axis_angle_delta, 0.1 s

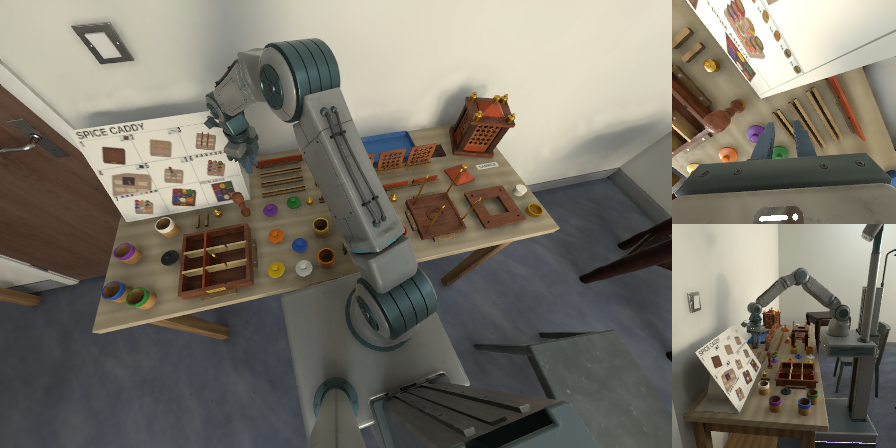R 612 235 128, 0 0 -100, 85 -53 0, 26. Base. Head -17 60. Camera -12 131 733, 48 -14 -87, -29 -96 0

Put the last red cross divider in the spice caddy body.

position: 4.1 -3.3 -1.3; rotation: 0.00 0.00 1.00 10.5
base: 0.0 0.0 0.0
